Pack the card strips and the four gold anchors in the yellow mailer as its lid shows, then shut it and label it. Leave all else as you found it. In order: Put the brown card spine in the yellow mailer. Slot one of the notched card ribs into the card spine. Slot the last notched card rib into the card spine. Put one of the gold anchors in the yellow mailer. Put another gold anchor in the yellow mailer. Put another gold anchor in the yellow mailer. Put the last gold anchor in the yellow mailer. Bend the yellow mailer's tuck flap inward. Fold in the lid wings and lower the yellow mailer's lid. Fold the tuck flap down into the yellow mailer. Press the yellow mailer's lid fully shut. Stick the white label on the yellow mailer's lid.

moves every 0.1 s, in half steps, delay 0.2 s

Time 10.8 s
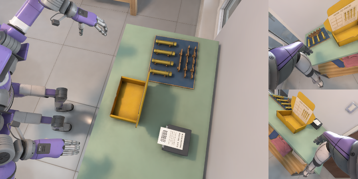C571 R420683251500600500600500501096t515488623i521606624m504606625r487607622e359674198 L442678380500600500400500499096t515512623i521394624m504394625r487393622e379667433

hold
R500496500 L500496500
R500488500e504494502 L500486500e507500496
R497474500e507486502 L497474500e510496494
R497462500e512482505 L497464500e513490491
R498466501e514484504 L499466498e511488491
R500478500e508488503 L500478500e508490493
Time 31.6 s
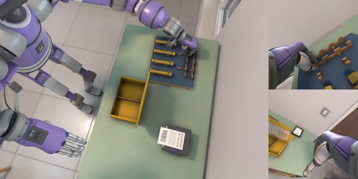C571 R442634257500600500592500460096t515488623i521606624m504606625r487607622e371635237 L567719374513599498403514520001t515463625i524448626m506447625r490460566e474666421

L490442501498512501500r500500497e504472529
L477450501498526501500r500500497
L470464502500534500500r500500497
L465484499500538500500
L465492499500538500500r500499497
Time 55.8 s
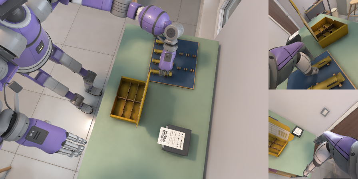C571 R442634257500600500592500460096t515488623i521606624m504606625r487607622e371635237 L527714346499600500521500598015t515475624i515432626m506457574r490460566e476667410

L500516500
hold
L500500500
hold
Lt500498500i500502500
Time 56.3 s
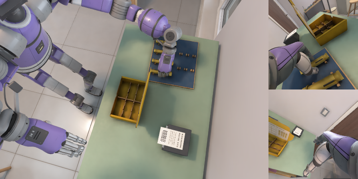C571 R442634257500600500592500460096t515488623i521606624m504606625r487607622e371635237 L527719347500600500521500598015t515475624i515432626m506457574r490460566e475668410

Lt500495500i500505500
Lt500495500i500506500
Lt500495500i500506500
Lt500496500i500501500
Lt501491497i502510497m500500499r500500499
Lt502479493i504522492m500500497r500500497
Lt504469486i506532485
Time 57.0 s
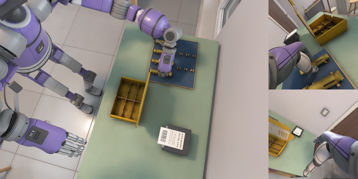C571 R442634257500600500592500460096t515488623i521606624m504606625r487607622e371635237 L527719347499600500521500598009t515470625i515436626m506457574r490460566e475668410

Lt503470487m500500497r500500497
Lt503469486i505531485m500500497r500500497
Lt503469487m500500497r500500497
Lm500500497r500500497
L500498500
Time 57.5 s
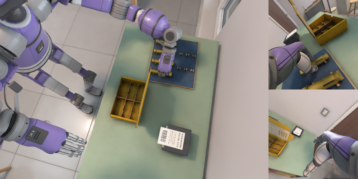C571 R442634257500600500592500460096t515488623i521606624m504606625r487607622e371635237 L527720347499600500521500598006t515468624i516438626m506456570r490460562e475668410

L500478500i505532485m500500497r500499497
L501452502
L498432528499502498500t504469487m500500497r500499498
L489430560499506498500e499478567
L461448574496506501500m500499498r500499499e482492592
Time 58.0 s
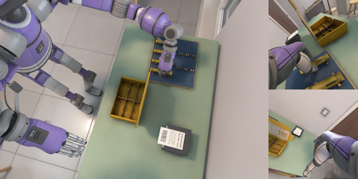C571 R442634257500600500592500460096t515488623i521606624m504606625r487607622e371635237 L527714347500600500521500598006t515468624i516438626m507456566r490459558e475667411

L429466564490506504500e463508606
L402484545484504506500
L389488527481502506500t505469487m500500499r499499499
L388492499475500508500
L394496472471500509500
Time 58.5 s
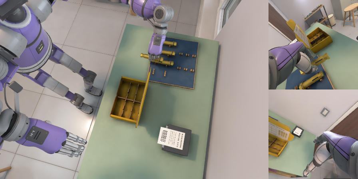C571 R442634257500600500592500460096t515488623i521606624m504606625r487607622e371635237 L511704362498600492525508597007t515468624i516438626m507455564r490458557e469667434

L416498440467500510500
L441500413465500509500
L461504394465502509500e495550454
L470506389470502508500
L477506391477500507500
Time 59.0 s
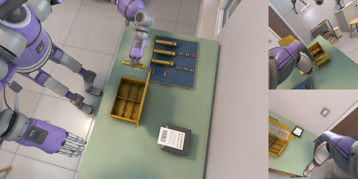C571 R442634257500600500592500460096t515488623i521606624m504606625r487607622e371635237 L489703348492594466523535591007t516469624i516438625m507455563r489457556e458674444

L478506386481500506500
L479508384484500503500
L481508387489498502500
L481510387489498502500
L483508388490500501500
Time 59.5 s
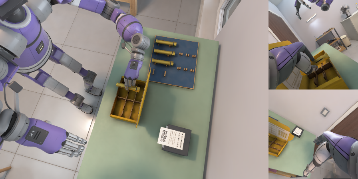C571 R442634257500600500592500460096t515488623i521606624m504606625r487607622e371635237 L483705318486585450522552583007t516469624i516438625m507455563r489457556e459686425

L483508401491500502500
L488504425493500501500
L492504457
hold
L502498499
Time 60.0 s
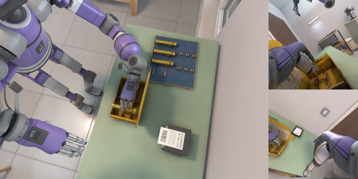C571 R442634257500600500592500460096t515488623i521606624m504606625r487607622e371635237 L479707293484581443520559578007t516469624i516438625m507455563r489457556e458691403

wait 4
L501498502
hold
hold
hold
L507512499499498498500
L515528495
L512538495499500498500
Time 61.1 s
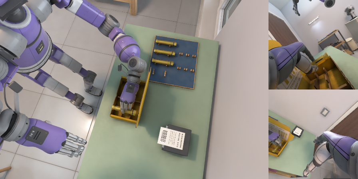C571 R442634257500600500592500460096t515488623i521606624m504606625r487607622e371635237 L479707293485581443520559578007t516469624i516438625m507455563r489457556e458691401

L506534498
L500530500e497502497
L500522500
L501520502502500499500t503468486i506531485
L498520501
